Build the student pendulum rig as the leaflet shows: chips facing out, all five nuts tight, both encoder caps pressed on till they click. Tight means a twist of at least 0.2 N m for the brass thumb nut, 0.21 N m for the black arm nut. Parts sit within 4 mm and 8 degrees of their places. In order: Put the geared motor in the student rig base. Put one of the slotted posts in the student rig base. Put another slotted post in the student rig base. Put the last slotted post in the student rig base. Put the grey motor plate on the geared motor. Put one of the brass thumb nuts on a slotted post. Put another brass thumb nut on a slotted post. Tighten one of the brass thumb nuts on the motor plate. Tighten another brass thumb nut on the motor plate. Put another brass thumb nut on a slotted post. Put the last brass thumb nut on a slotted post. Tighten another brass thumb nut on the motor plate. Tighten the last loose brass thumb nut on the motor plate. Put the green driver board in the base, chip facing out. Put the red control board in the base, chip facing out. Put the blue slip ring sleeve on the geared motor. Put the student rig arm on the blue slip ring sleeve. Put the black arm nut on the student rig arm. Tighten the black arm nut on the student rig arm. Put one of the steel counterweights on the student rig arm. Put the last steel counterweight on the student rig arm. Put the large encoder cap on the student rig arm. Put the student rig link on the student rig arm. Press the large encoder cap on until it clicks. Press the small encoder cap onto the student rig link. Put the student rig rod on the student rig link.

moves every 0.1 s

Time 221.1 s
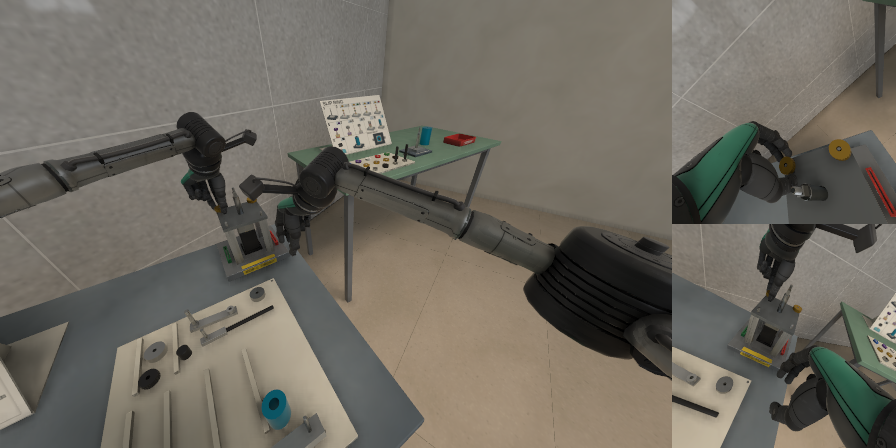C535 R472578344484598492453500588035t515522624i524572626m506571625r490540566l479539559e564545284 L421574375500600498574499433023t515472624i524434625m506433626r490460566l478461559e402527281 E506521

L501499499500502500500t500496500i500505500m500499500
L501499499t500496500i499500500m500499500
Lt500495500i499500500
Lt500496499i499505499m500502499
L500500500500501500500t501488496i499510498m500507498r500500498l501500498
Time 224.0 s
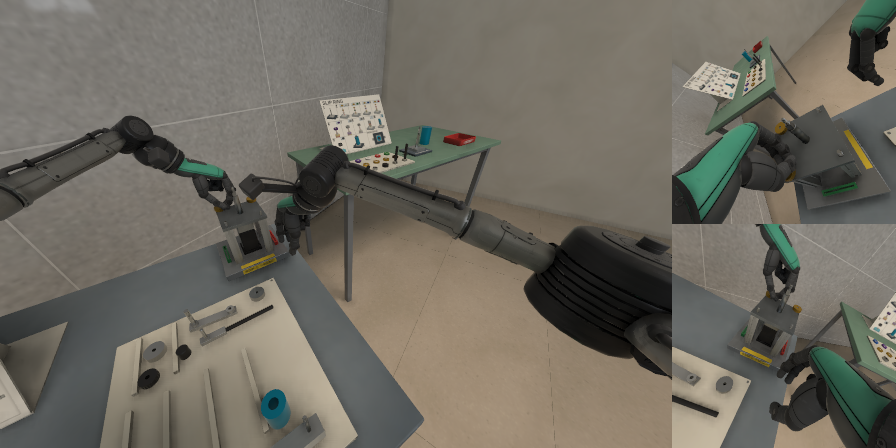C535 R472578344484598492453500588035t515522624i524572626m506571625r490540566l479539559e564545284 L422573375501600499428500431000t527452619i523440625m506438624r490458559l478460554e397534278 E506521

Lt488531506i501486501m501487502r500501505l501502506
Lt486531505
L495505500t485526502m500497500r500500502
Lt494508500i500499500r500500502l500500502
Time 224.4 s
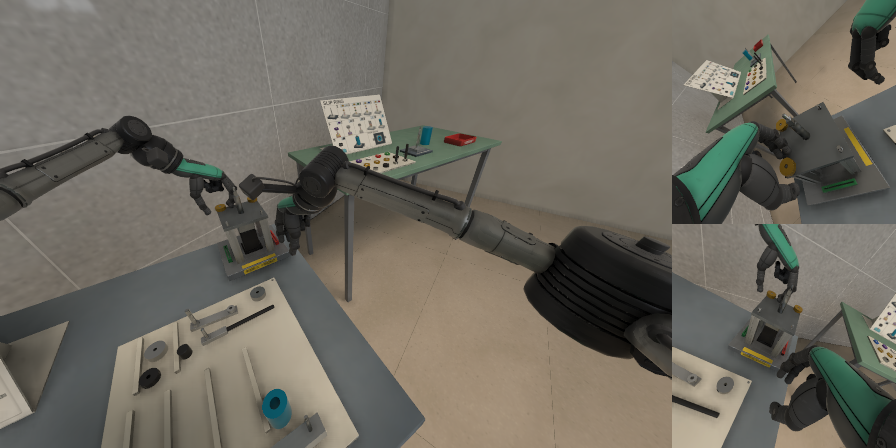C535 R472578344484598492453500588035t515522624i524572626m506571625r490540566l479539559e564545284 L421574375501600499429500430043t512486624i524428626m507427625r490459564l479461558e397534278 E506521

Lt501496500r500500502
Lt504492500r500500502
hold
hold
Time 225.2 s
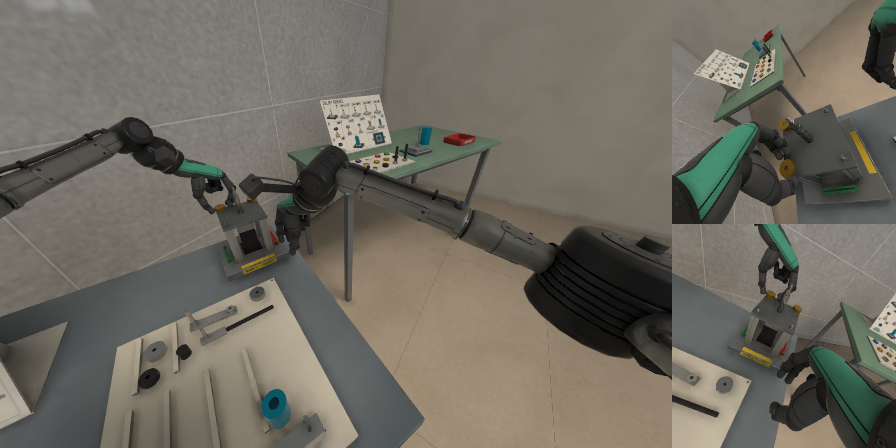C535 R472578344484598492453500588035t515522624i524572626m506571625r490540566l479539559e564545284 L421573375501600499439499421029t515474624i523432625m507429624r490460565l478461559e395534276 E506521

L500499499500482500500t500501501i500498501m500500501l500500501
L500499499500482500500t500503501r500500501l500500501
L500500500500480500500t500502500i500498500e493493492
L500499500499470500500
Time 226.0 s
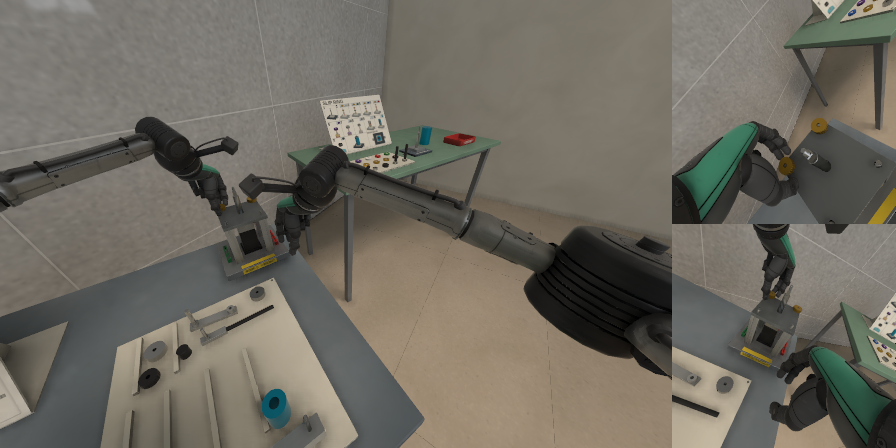C535 R472578344484598492453500588035t515522624i524572626m506571625r490540566l479539559e564545284 L422574375501600499534498406033t515477624i523429625m507429626r490460566l478461560e392529274 E506521

L501499501500463501500
L500499500499479501500
L500500499499495501500
hold
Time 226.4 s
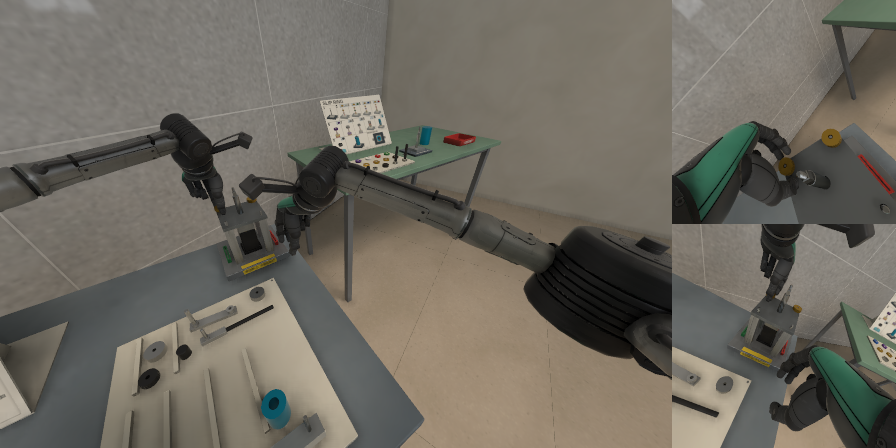C535 R472578344484598492453500588035t515522624i524572626m506571625r490540566l479539559e564545284 L421573375500600499555499417033t515477624i523429625m507429626r490460566l478461560e397527278 E506521

L499500499500502500500
hold
hold
L500499500t500499500m500502500
L499499499500501500500t500495500i500504500m500506500
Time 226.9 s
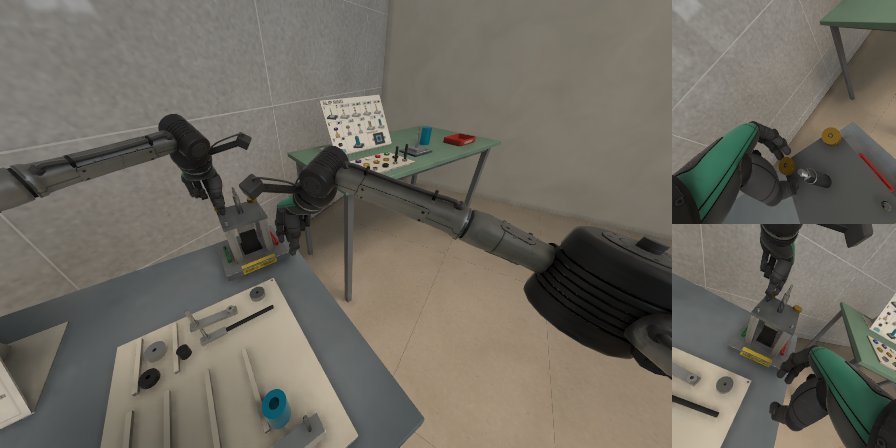C535 R472578344484598492453500588035t515522624i524572626m506571625r490540566l479539559e564545284 L421573375500600499554499416033t515477624i523429625m507429626r490460566l478461560e397527277 E506521

L498499499
L499499500500501500500t500495500i500504500m500506500
L500499500500501500500t500496500i500504500m500506500
L501499500500501500500t500496500i500504500m500506500
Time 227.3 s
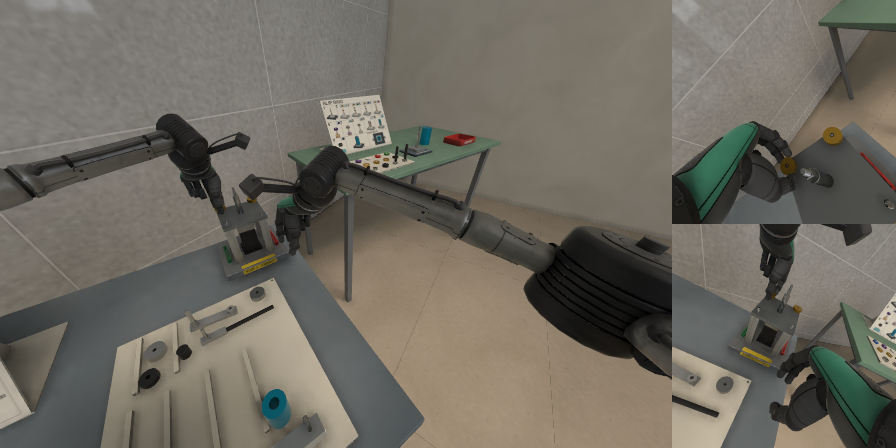C535 R472578344484598492453500588035t515522624i524572626m506571625r490540566l479539559e564545284 L421573375500600499553499415022t515472624i524434625m507436626r490460566l478461560e396527277 E506521

L500499499500501500500t500501500i500504500m500501499
Li500505500
L501500499t500495499i500502500m500505498
Lt501485496i499506498m499510497r500500498l500500498
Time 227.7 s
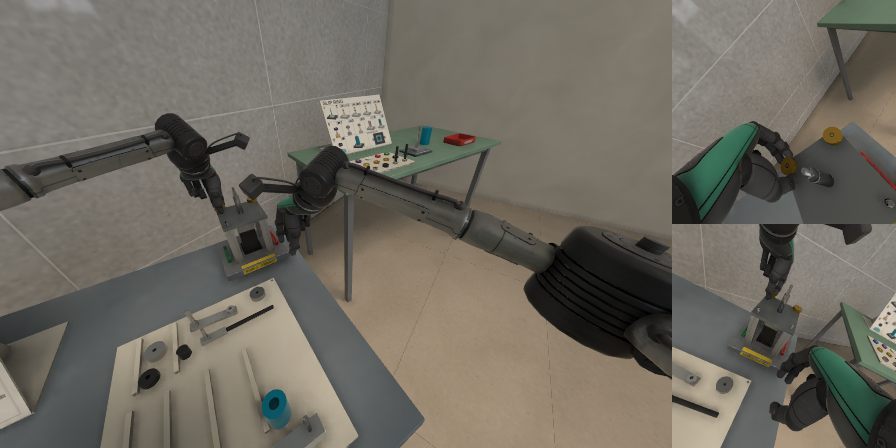C535 R472578344484598492453500588035t515522624i524572626m506571625r490540566l479539559e564545284 L421573375500600499552499415019t515471624i524436626m507436626r490460566l478461560e396527277 E506521

L501500499500501500500t502476492i498510496m499514495r500500497l501500497
L501499499500508500500t502475491i498512496m499515494r500500497
L500499499500515500500i498512496m499515493r500500497l501499497
L500499499501517500500t501479493i499510496m499513494r500500497
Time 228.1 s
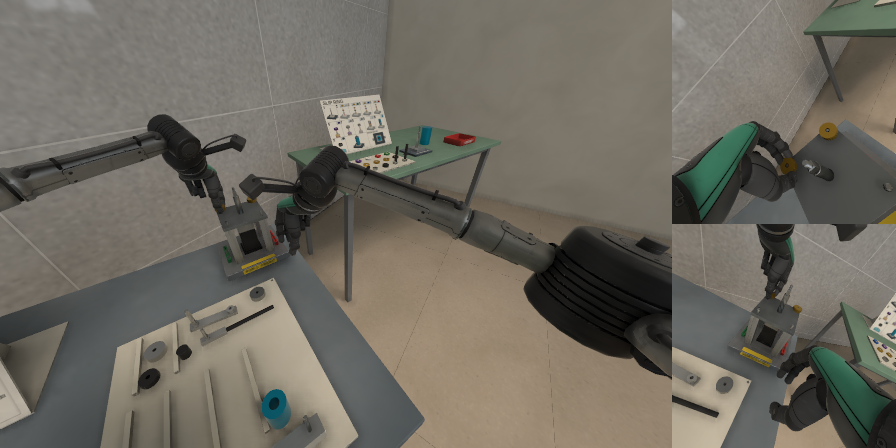C535 R472578344484598492453500588035t515522624i524572626m506571625r490540566l479539559e564545284 L421573375500600499540499408017t517469624i523437625m506438625r490460562l479460556e395528275 E506521

L501499500501514500500t500482494i499509497m500511495r500500497l500500498
L501499500500508499500t499479493i499511496m500511495r500500497l500500498
Lt499477492i498512496m500512495l500500498
L501499500500501500500t499476491r500499497l500499498
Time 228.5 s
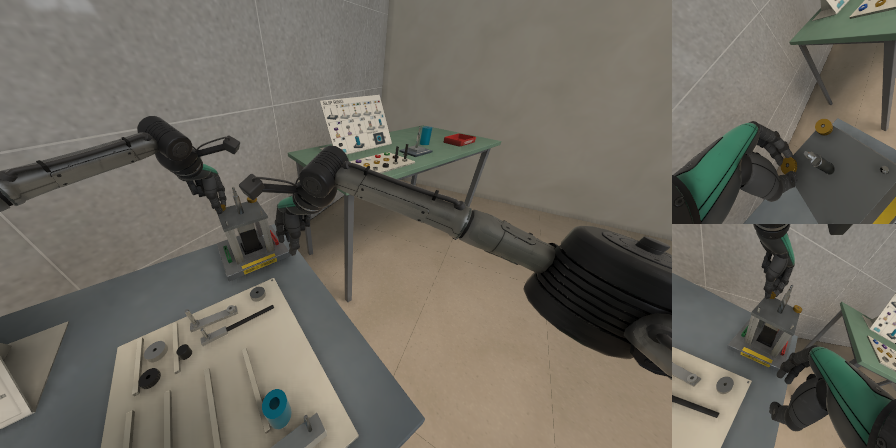C535 R472578344484598492453500588035t515522624i524572626m506571625r490540566l479539559e564545284 L421573375500600499530498405016t516469624i523436625m505439625r490460559l479460553e393529274 E506521

Lm500512495l500499498
Li499513496
L502499499500501500500r499499499l500499499
L502499500500508500500
L502498500501515500500
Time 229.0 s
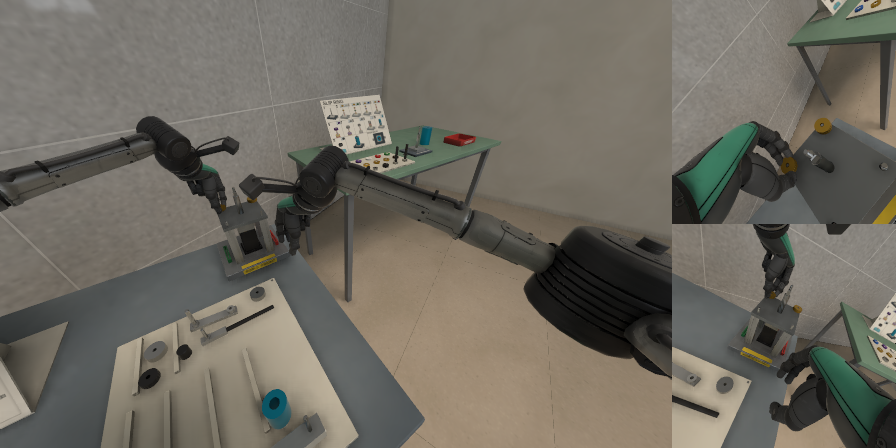C535 R472578344484598492453500588035t515522624i524572626m506571625r490540566l479539559e564545284 L421573375500600498526499403016t516469624i524436625m506440625r490459557l478458551e392529273 E506521

L502498500501516499500r500498499
L502499500500514499500
L503498499500509500500
L503498499t497476491m500510495
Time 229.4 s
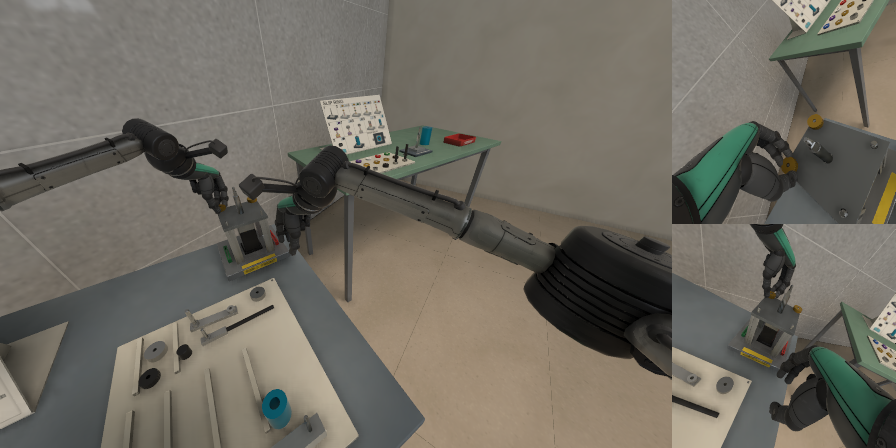C535 R472578344484598492453500588035t515522624i524572626m506571625r490540566l479539559e564545284 L420573375500600499507499400015t518469624i525436625m505441625r490457556l478458551e391530272 E506521

hold
hold
L502498500500508500500e499499498
L502498500500516500500
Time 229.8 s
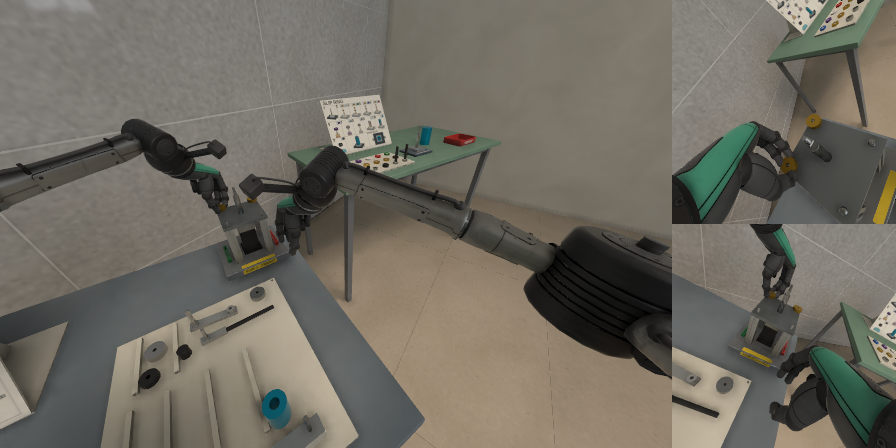C535 R472578344484598492453500588035t515522624i524572626m506571625r490540566l479539559e564545284 L420573375500600499503499400015t517468624i525436625m505441625r490457556l478458551e391530272 E506521

L502498500500518499500
L503498500500515499500
L503498500501509500500t495477491i497514495
L504498499501504500500
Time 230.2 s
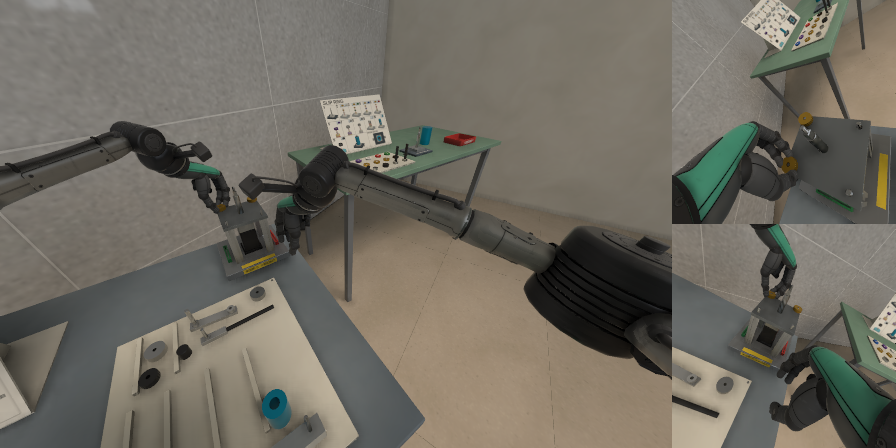C535 R472578344484598492453500588035t515522624i524572626m506571625r490540566l479539559e564545284 L420573375500600499483499401014t519468624i525436625m505442624r490457556l478458551e390531271 E506521

hold
Lt493477491m501509496
L503498499500502500500
L503498500500508500500
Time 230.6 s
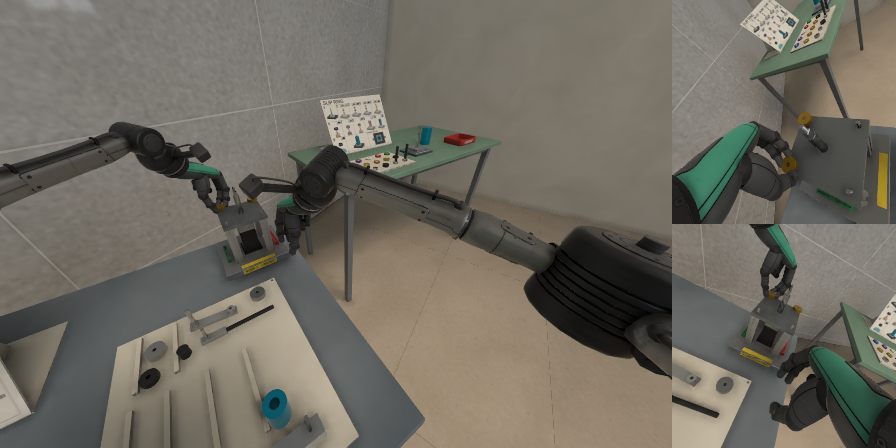C535 R472578344484598492453500588035t515522624i524572626m506571625r490540566l479539559e564545284 L420573375500600499482499402014t519468624i524436625m505441625r490457556l478458551e390531271 E506521

L504498500500514500500
L504498499500516500500t492477491m500508496
L504498499500515500500
L504498499500509499500
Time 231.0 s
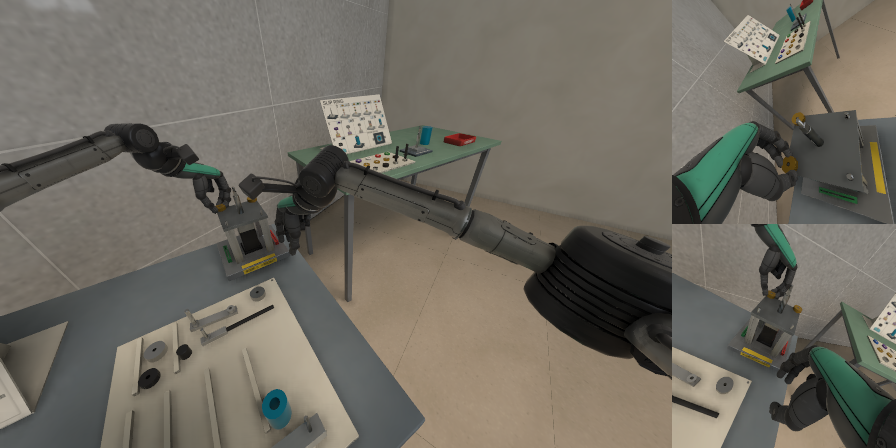C535 R472578344484598492453500588035t515522624i524572626m506571625r490540566l479539559e564545284 L420573375500600499463499407014t518468624i524436625m505442625r490457556l478458551e391532272 E506521

L504498499500504499500
Lt491477491
hold
L504498499500502500500
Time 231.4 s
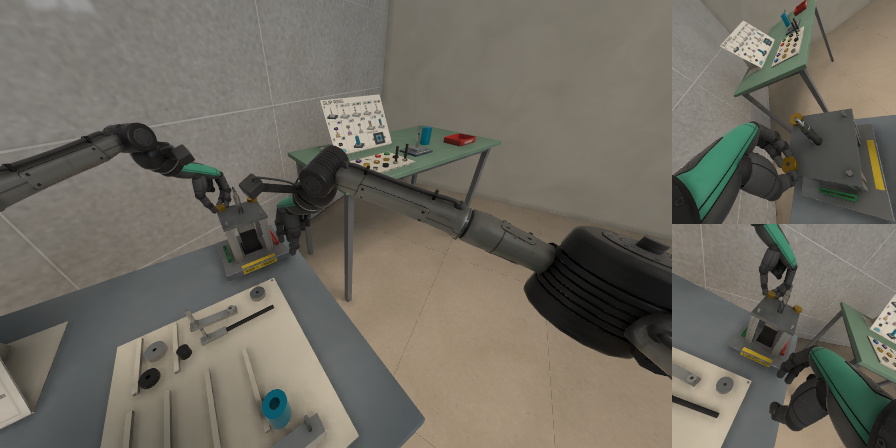C535 R472578344484598492453500588035t515522624i524572626m506571625r490540566l479539559e564545284 L420573375500600499461499408014t518468624i524436625m505442625r490457556l478458551e391533272 E506521

L504498499500507500500
L504498499500512500500e504498504
L503498499500515500500t490477491
L504498499500515500500
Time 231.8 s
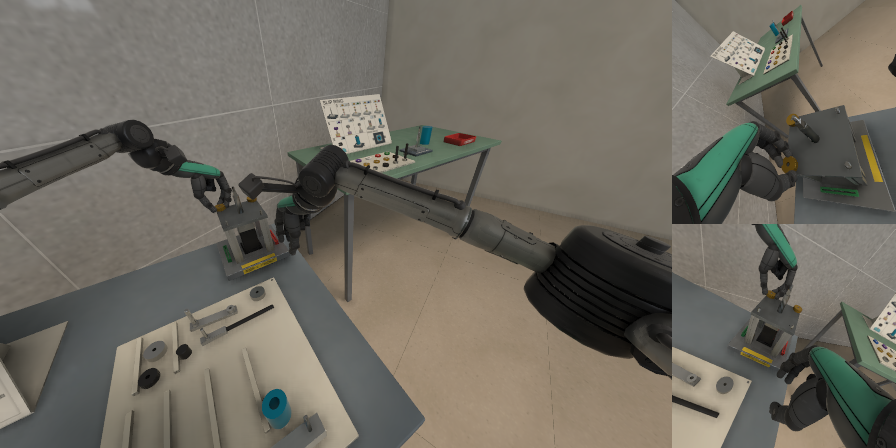C535 R472578344484598492453500588035t515522624i524572626m506571625r490540566l479539559e564545284 L420573375500600499449499414015t516469624i524436625m505442625r490457556l478458551e392532273 E506521

L504498499500510500500
Lt505482494i497517495m501508497
Lt514487496i498513496m500509496
hold
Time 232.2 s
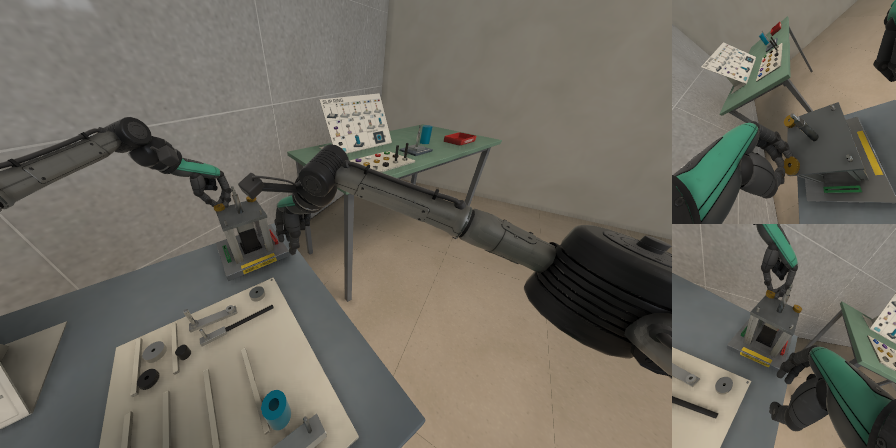C535 R472578344484598492453500588035t515522624i524572626m506571625r490540566l479539559e564545283 L420573376500600500442500418000t504456619i524437625m506445624r490457556l478458551e394532274 E506521

hold
Lt511495499i498508497m500503497r500501502l501501501
Lt508510503i499498499m501491500r500501504l501502505
Lt506520504i500492500m501484501r500503507l500501505
Lt507522504i500491500m501483501r500502507l500501504
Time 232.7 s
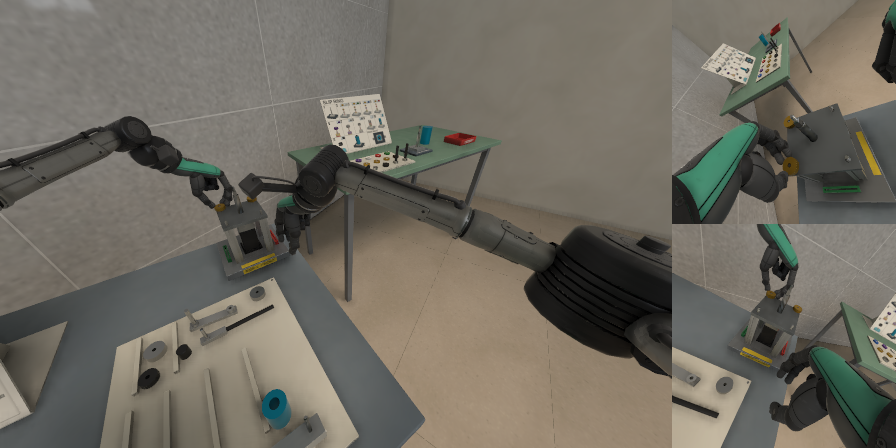C535 R472578344484598492453500588035t515522624i524572626m506571625r490540566l479539559e564545284 L421573375500600500442500419021t507469622i524432625m506434625r490459562l478460556e394532275 E506521

Lt511520503m500488501
Lt508509501i500497500m500496500l500500502
Lt504501500m500500501r500500502l500500502
Lt500497500i500501500m500502500
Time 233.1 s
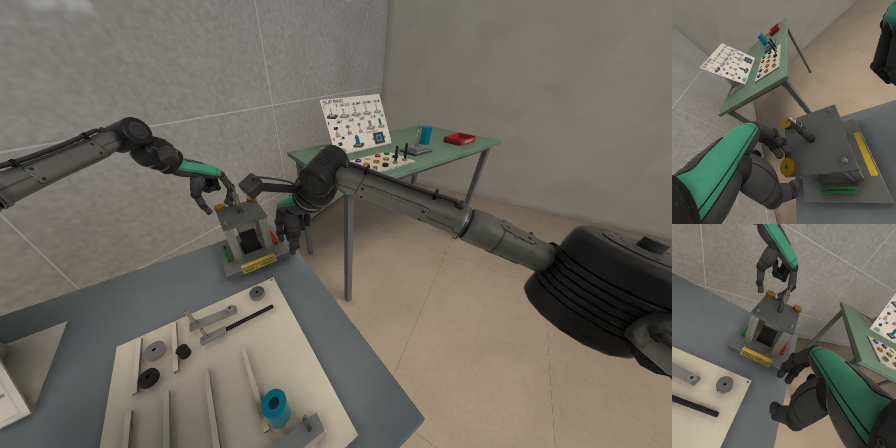C535 R472578344484598492453500588035t515522624i524572626m506571625r490540566l479539559e564545284 L421573375500600499442499419038t516480624i524427625m507427625r490460566l478460558e393533275 E506521

hold
L500499499500499500500m500502500l501501501
L501500499500493500500t500497500i499501500m500502500
L501500500500486500500t501491499i499504500m500505499r500499498l501500499
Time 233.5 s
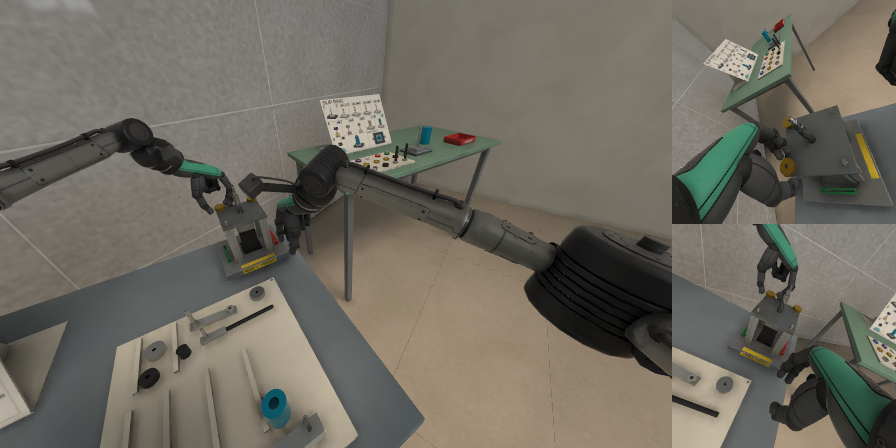C535 R472578344484598492453500588035t515522624i524572626m506571625r490540566l479539559e564545284 L421573375500600499447499415033t515477624i524429625m507429625r490460566l479461559e393533274 E506521

L500499500500482500500t500499500i500501500m500501500r500500499l500499500
L500499499500481500500m500499500r500500501l500500501
L501499499500482500500r500500501l500500501
L500500500500482500500m500498500
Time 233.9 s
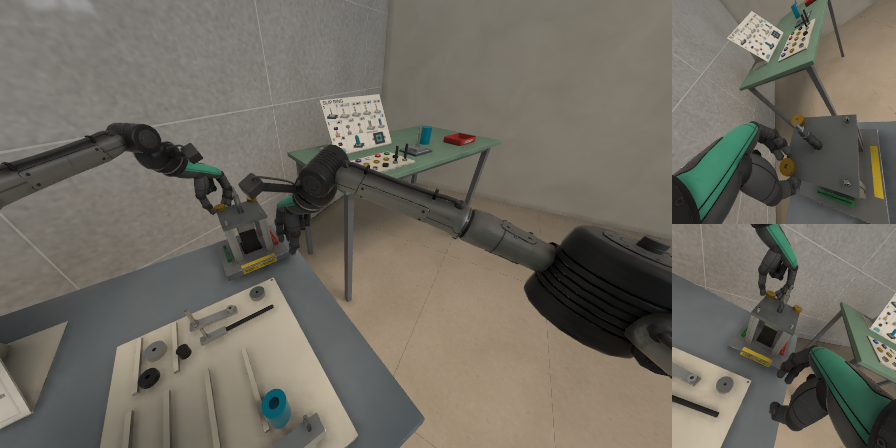C535 R472578344484598492453500588035t515522624i524572626m506571625r490540566l479539559e564545284 L421573375500600499472499404032t515477624i524430625m507430625r490460566l479461560e390531272 E506521

L500499500500482500500
L501499500500482500500e500493499
L501500499499482500500
L500499500500482500500
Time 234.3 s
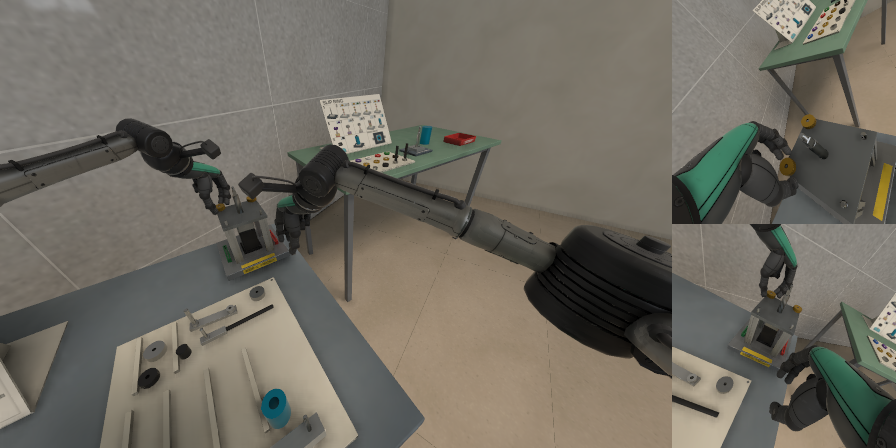C535 R472578344484598492453500588035t515522624i524572626m506571625r490540566l479539559e564545284 L421573375500600499499499400032t515477624i524429625m507429625r490460566l479461560e390529271 E506521

L500499500500482500500
L500500500500482500500
L501500500499483500500
L501500500499485500500
